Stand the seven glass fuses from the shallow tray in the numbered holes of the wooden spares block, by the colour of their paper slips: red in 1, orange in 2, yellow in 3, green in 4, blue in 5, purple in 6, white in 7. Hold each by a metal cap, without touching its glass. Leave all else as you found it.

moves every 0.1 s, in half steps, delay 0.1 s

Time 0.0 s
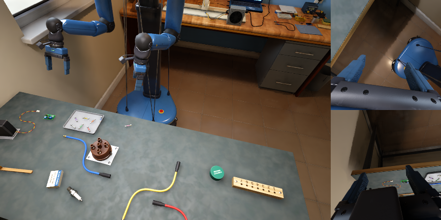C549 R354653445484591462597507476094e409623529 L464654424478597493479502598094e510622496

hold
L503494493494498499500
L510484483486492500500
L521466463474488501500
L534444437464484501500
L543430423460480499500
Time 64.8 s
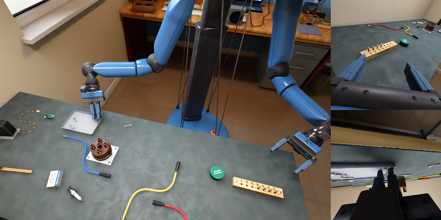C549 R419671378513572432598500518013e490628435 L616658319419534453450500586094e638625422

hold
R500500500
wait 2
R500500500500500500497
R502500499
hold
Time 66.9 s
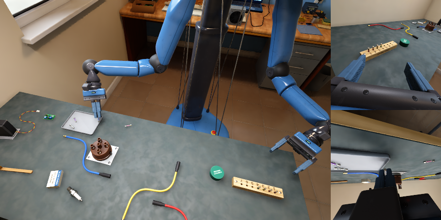C549 R425665375513573433596507526006e494629435 L616658319419534453450500586094e638625422

R608474455501444539500
R608480455498444538500
R609484457495444538500
R609486457495442538500
R609488457494442536500
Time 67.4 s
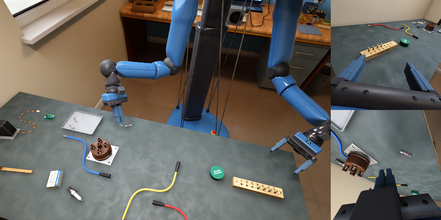C549 R454658363517579441562538569006e511632437 L616658319419534453450500586094e638625422

R611492456491444536500
R611494456489444537500
R609494457489442537500
R608496455489442537500
R610498454487442536500
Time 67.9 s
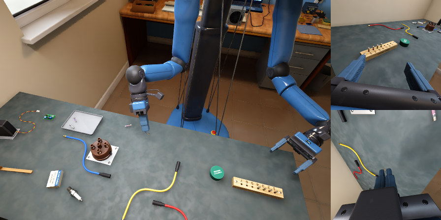C549 R485656351518582445501556583006e520633443 L616658319419534453450500586094e638625422

R610498454486442535500
R608498452483440534500
R607500451483440534500
R609502450483442534500
R608502448480442534500
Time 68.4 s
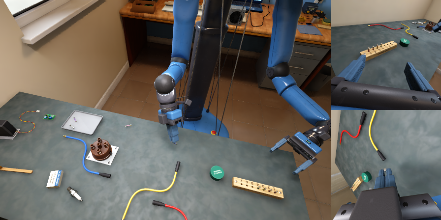C549 R515655338520581445440555558006e520633444 L616658319419534453450500586094e638625422

R608502448479442532500
R607502446478442531500
R607504444476442532500
R609506442475444530500
R609508442474446529500
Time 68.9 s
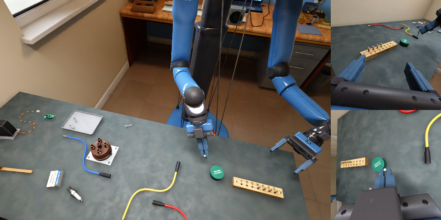C549 R544656323526577442407535505006e520632434 L616658319419534453450500586094e638625422

R608508441474448529500
R608510441474450526500
R602512443478456521500
R586516451485472513500
R567516462492488506500
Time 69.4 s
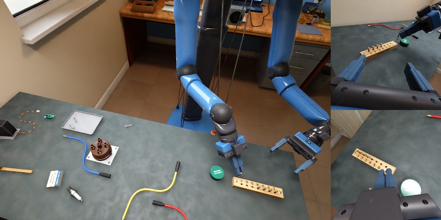C549 R574659308536571439411506455006e527629418 L616658319419534453449500586094e638625422

R541516475
R522514487
R508508494
hold
hold
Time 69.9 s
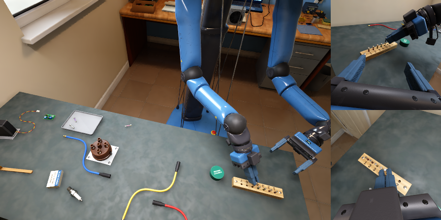C549 R584663302538569439414502450006e532627412 L616658319419534453450500586094e638625422

hold
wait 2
R500498497
hold
R500500500
hold
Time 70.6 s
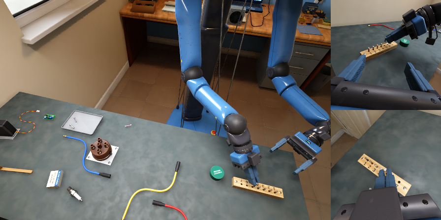C549 R584663301538569439414503450006e532627411 L616658319419534453450500586094e638625422

hold
R501504502
R500508503
R498508501
R500508500
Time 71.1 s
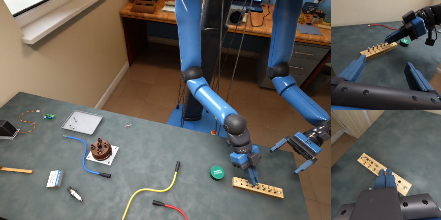C549 R584664301538569439414503450006e532627411 L616658319419534453450500586094e638625422

R500508500
R500508500
hold
hold
hold
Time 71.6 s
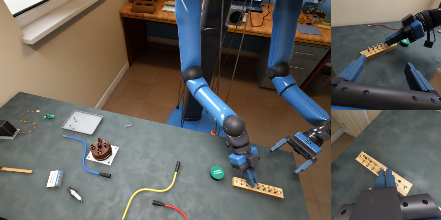C549 R584666301538569439414503450006e532627411 L616658319419534453450500586094e638625422

R500502500
R500506500
R501506502
R501506502500500500510
hold
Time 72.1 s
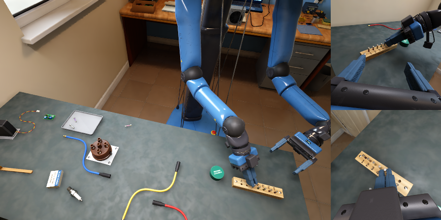C549 R584667301538569438414503450006e532627411 L616658319419534453450500586094e638625422

hold
hold
hold
hold
hold
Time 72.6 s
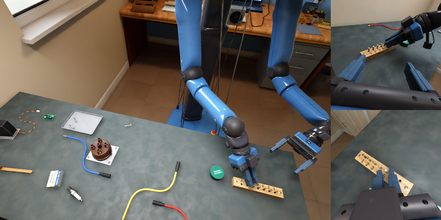C549 R585667301538569439414503450016e532627411 L616658319419534453450500586094e638625422

hold
hold
R493478505
R483454510501500502500
R449440514502502513500
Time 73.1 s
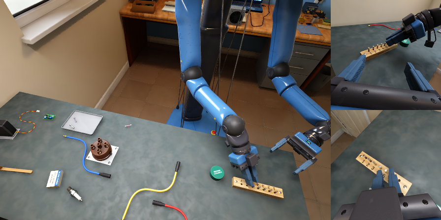C549 R583664302538569439414502450016e531627412 L616658319419534453450500586094e638625422

R411436517503504525500
R386442512505504531500
R375454508506504533500
R369466505509506533500
R365474503510506532500
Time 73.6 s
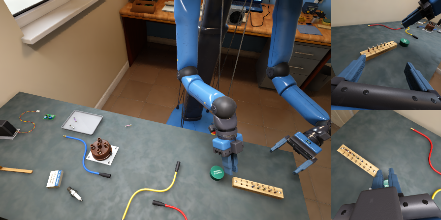C549 R556649306517578441414483452016e527628414 L616658319419534453450500586094e638625422

R364478506512506531500
R364480509515506531500
R363482511516504530500
R363484514517504527500
R365488520519506526500
